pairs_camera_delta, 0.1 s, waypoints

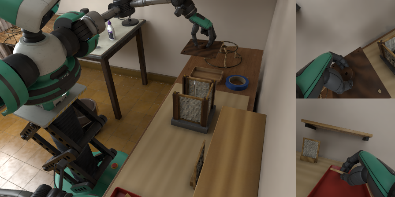R -84 317 645, 77 37 51, 61 -22 -76, 2, tips 14 37 125, 23 53 125, 7 56 125, -10 43 56, -22 42 51. L 246 -250 1011, 11 77 62, -93 -14 33, 37, tips 15 -21 124, 24 -73 125, 6 -74 125, -10 -43 56, -22 -42 51. Base. Camera 1533, -10 -77 -63

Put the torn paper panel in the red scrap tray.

R: position x=-8 y=+13 z=+17 rotation rx=-0.6 ry=+0.0 rz=-0.9 grip=-2 thumb thumb_x=+3 thumb_y=+15 thumb_z=-5 index index_x=+0 index_y=-3 index_z=-1 middle middle_x=-1 middle_y=-8 middle_z=-3 ring ring_x=+0 ring_y=+0 ring_z=+0 little little_x=+0 little_y=+0 little_z=+0 | L: position x=+1 y=+1 z=-1 rotation rx=+0.0 ry=-0.2 rz=-0.5 grip=-15 thumb thumb_x=+0 thumb_y=-14 thumb_z=-2 index index_x=-1 index_y=+6 index_z=-2 middle middle_x=+0 middle_y=+7 middle_z=-2 ring ring_x=+0 ring_y=+0 ring_z=+0 little little_x=+0 little_y=+0 little_z=+0 | base forward=+0 left=+0 turn_left=-0.1
